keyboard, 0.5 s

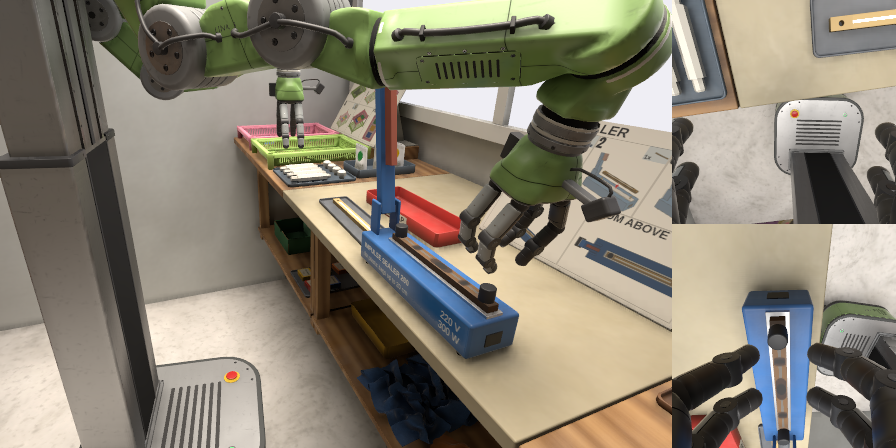R 209 223 457, -11 96 27, -92 0 -38, 34, tips 18 -25 147, 18 25 147, -18 25 147, -18 -25 147. L -115 212 1074, 0 100 0, 22 0 -97, 126, tips 18 74 147, 18 -74 147, -18 -74 147, -18 74 147. Base. Camera 381, 1 39 92, 100 -3 0

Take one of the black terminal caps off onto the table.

R> a2 f38 w19
